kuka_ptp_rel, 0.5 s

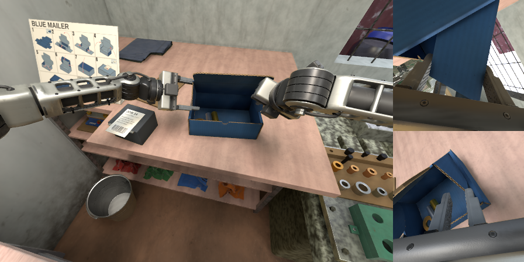R joints 76 54 -83 124 -143 80 -75, 498 -202 159, 70 -7 -71, -40 -86 -31, 22. L joints 77 33 -96 76 -22 28 -132, 566 1 138, 26 -90 -34, 73 -5 68, 72. Torso joints 448. Base. Head 0 49. Camera 117 0 469, 66 0 -75, 0 -100 0

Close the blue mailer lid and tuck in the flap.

R: PTP_REL {A1 8.01, A2 2.85, A3 8.97, A4 -14.20, A5 26.06, A6 11.45, A7 -0.63}
R: GRIP(63.7)
L: PTP_REL {A1 0.00, A2 0.05, A3 0.01, A4 0.06, A5 0.00, A6 -0.02, A7 -0.01}
L: GRIP(62.6)
